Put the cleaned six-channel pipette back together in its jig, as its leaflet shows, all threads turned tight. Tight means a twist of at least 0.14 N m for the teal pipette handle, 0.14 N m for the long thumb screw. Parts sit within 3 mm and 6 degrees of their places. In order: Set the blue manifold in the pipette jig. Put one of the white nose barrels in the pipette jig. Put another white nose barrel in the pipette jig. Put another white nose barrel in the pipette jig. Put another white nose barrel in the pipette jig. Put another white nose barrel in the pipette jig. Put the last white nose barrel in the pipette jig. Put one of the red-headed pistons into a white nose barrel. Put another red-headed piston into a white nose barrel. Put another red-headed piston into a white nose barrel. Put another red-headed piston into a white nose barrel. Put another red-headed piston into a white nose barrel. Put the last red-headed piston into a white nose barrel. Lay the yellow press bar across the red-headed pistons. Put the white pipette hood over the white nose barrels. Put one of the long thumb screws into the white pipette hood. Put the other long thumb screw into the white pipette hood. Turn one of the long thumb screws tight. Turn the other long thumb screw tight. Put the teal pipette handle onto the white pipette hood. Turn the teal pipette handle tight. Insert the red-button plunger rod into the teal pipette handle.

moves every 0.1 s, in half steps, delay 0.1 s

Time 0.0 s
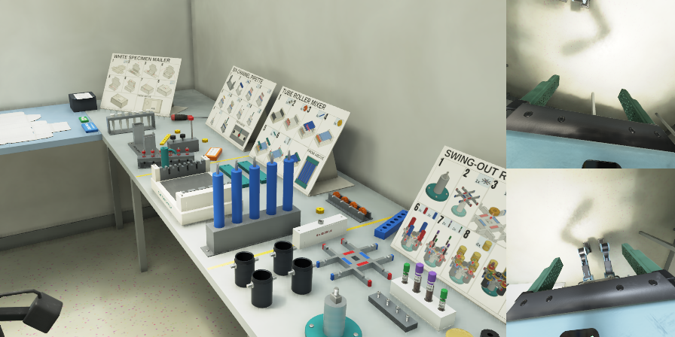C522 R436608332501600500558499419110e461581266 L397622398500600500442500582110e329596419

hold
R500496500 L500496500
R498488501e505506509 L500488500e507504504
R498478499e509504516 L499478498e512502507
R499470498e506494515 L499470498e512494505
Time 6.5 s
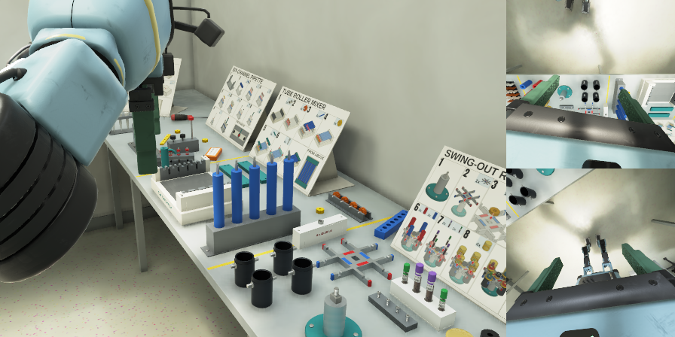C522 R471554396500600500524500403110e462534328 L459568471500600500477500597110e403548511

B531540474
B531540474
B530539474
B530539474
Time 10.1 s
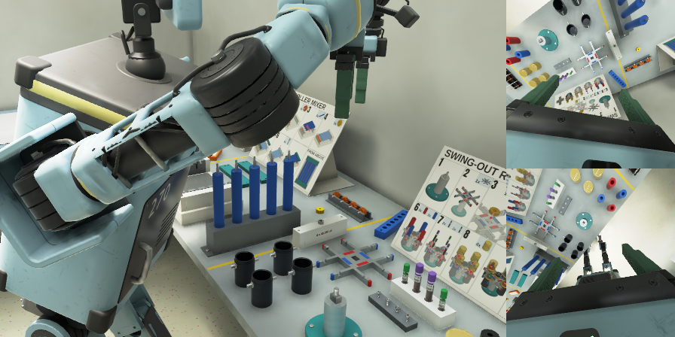C522 R537554446500600500479500402110e500534390 L559568519500600500522500598110e525548580

hold
L503488503500504500500
L507480508500510500460e490480501
L511498518500518500460e486484510
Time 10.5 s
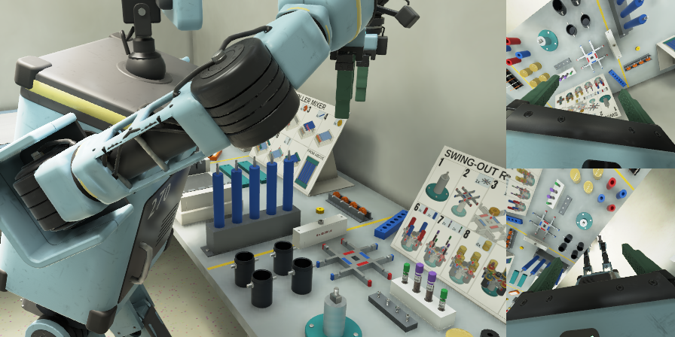C522 R537554447500600500479500402110e500534390 L560566520500600500525500597110e525546580

L518528526500528500460e487500520
L528552538500542500460e484508530
L536568546500550500464e482512532
L537576549500554500500e485524534
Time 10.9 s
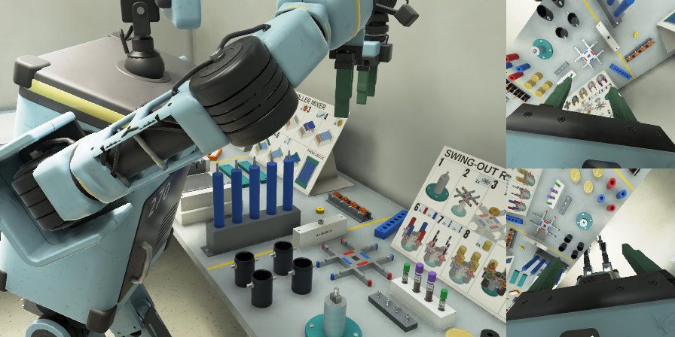C522 R537554447500600500479500402110e500534390 L566576528500600500552500586053e521547585

L537572549499556498500e492534529
L537572549499556498500e495538526
L537576549500556500500e494540523
L537576549500556500500e497536518
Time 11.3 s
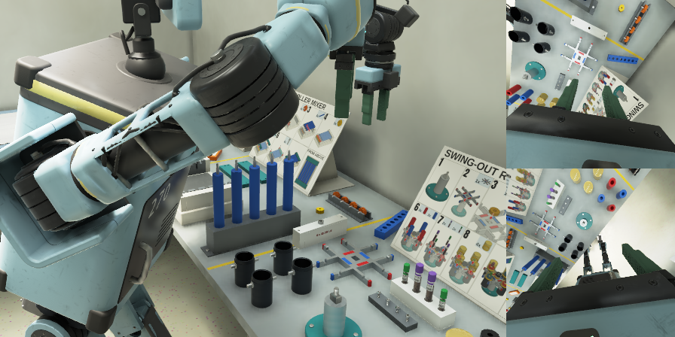C522 R537554447500600500479500402110e500534390 L574592539500600500582500557046e520555591

L538574551500556500500
L537574549500556500500
L537576549502556499500
L537574549501556498500
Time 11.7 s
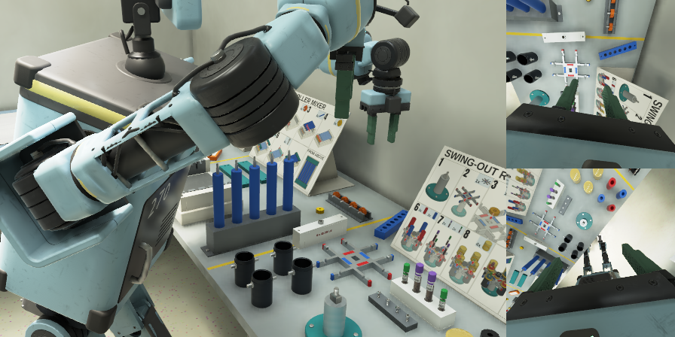C522 R537554447500600500479500402110e500534390 L583609550499600500598500518046e520563594

L538574551499556498500
L538574551500556500500
L537574549500556500500
L537574548499556498500
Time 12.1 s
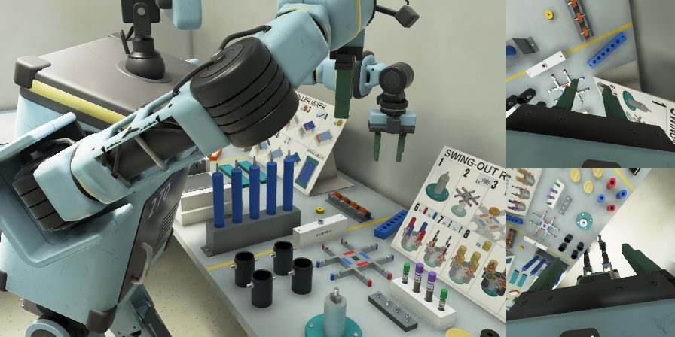C522 R537554447500600500479500402110e500534390 L591625561499600500597501476046e521570593

L537574549499556498500
L535578548502554499500
L533584542502548499500
L524590531499534498500
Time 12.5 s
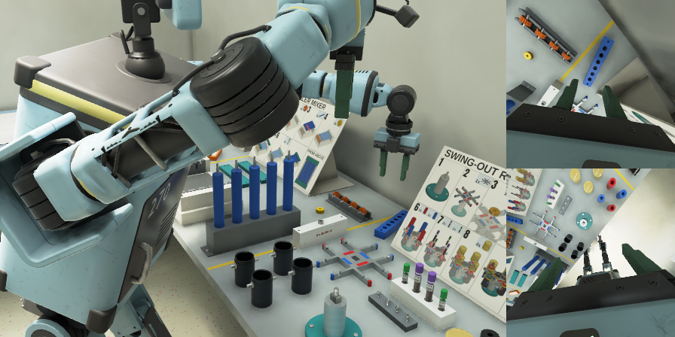C522 R537554447500600500479500402110e500534390 L599643571499600500580501440046e525578589

L513590517499520498500e513534482
L506572507500510500500
L502546501
L500522500
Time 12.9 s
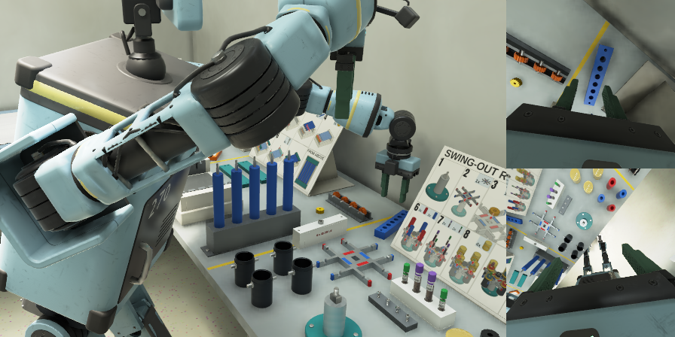C522 R537554447500600500479500402110e500534390 L601658573499600500574500433046e527584585

L500508500501500498500
L500500500
hold
L499502498
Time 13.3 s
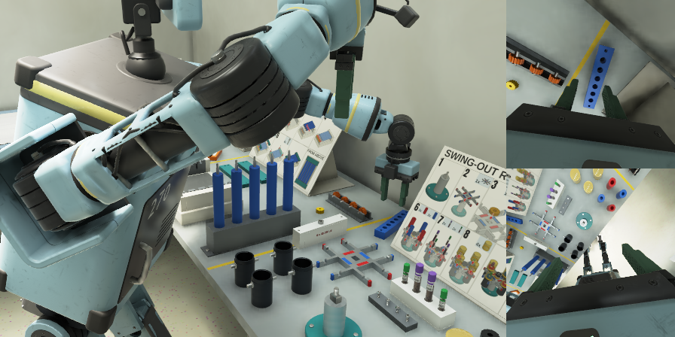C522 R537554447500600500479500402110e500534390 L601659573500600500574500433046e527584586

L502520491
L505542482
L506558477500502500500
L504560478
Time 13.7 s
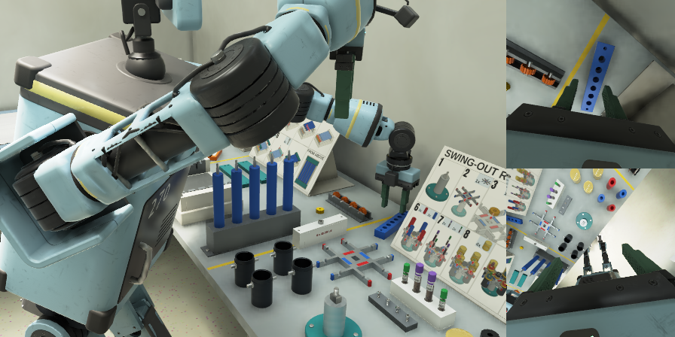C522 R537554447500600500479500402110e500534390 L601667570500600500574500432046e529589582

L502554487
L501540496
L499522498
L500506500
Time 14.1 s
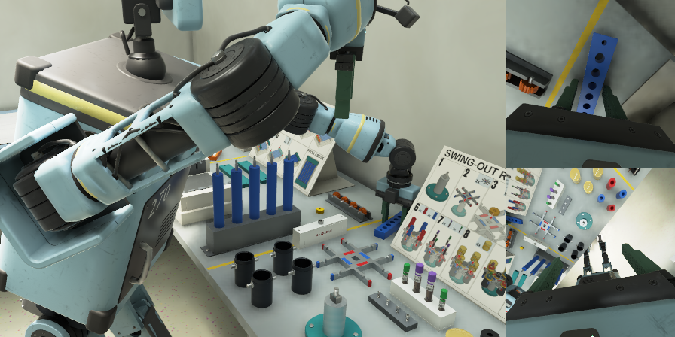C522 R537554447500600500479500402110e500534390 L601676568500600500573500432046e530594578

hold
hold
L500500500500500500460
L500500500500500500460
L500500500500500500460
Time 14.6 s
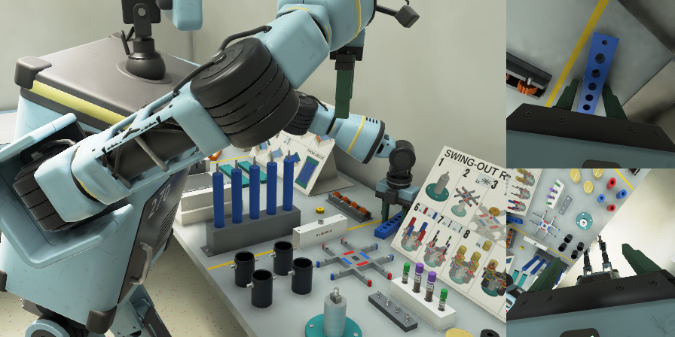C522 R537554447500600500479500402110e500534390 L601676568500600500573500432033e530594578

hold
L500496500
L500480500
L499456498
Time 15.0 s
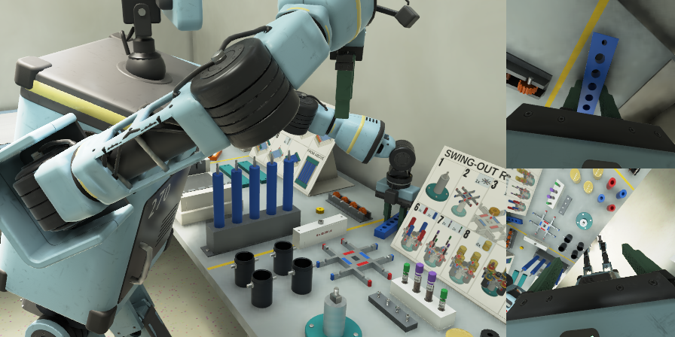C522 R537554447500600500479500402110e500534390 L602675568500600500573500432032e530593579

L491430492e492454529
L482410482
L466404468
L451408454499500502500
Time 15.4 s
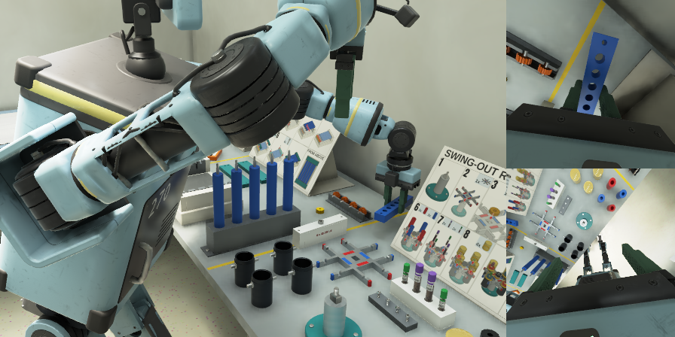C522 R537554447500600500479500402110e500534390 L597657564501600500573500432032e526582587

L442410444
L441414440
L442420444e481464522
L447428449e486468515
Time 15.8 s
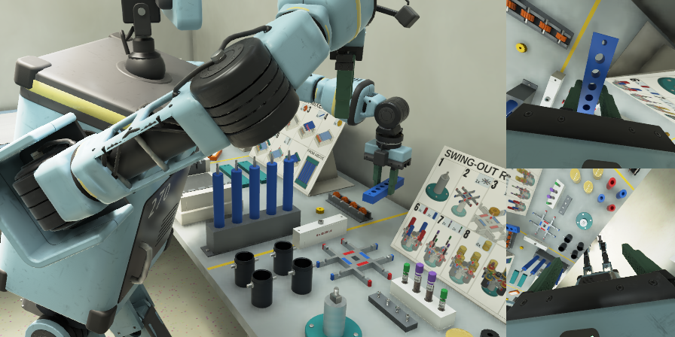C522 R537554447500600500479500402110e500534390 L585638552501600500573500432032e520574595

L457446459e490478509
L468466468
L480498481
L493514490
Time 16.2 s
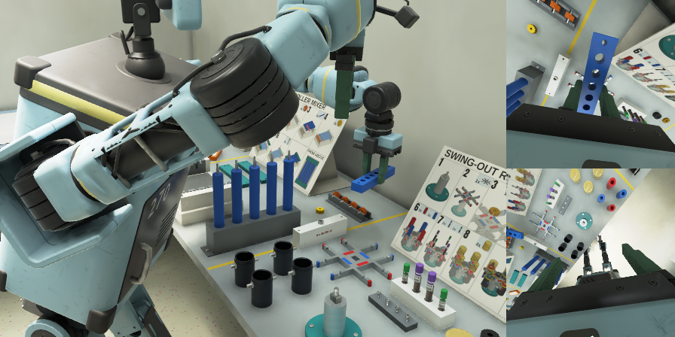C522 R537554447500600500479500402110e500534390 L577631545500600500573500432032e519571596

L497514497
hold
hold
L500500500
B498502502
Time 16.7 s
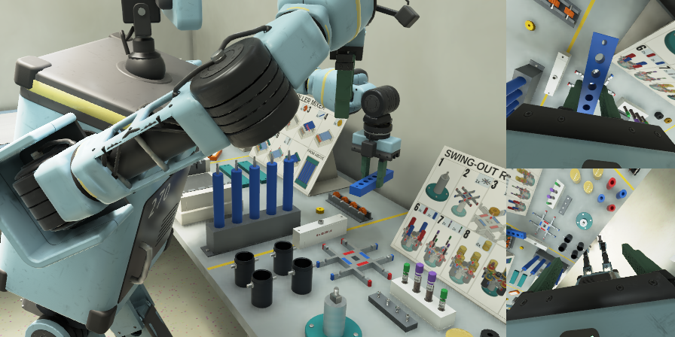C522 R537554447500600500479500402110e500534390 L577632545500600500573500432032e519572596

B495506504
B491510507
B488515510
B484519513
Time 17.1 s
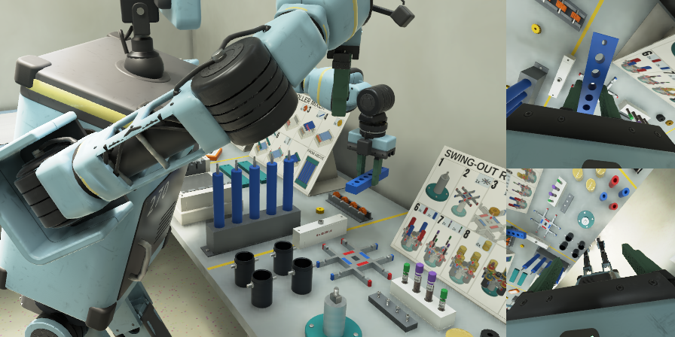C522 R535554453500600500481500402110e499534396 L573633552500600500575500433032e514572602

B481522516
B479525519
B476528520
B474531522
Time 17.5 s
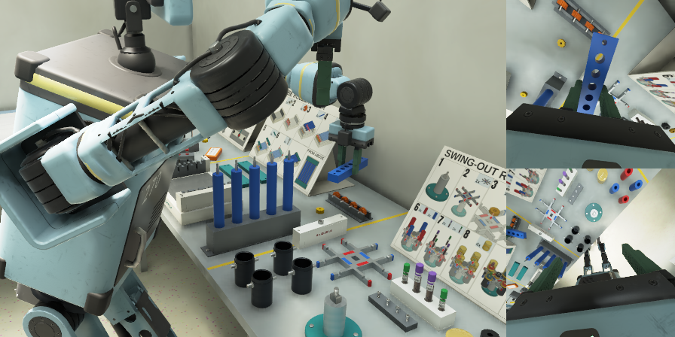C522 R530554471500600500487500401110e496534412 L562633572500600500578500438032e500572619

B472533524
B471535525
B469536525
B469536526
